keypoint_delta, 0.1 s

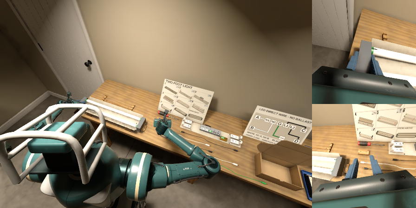R 58 835 571, 7 67 73, 100 -1 -8, 34. L -666 978 865, 32 61 73, 92 -1 -39, 33. Base. Camera 1050, 1 76 65, 100 -1 0

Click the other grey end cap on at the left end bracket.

R499500503499501499499501499 L499517501470504511530503485 B500500500
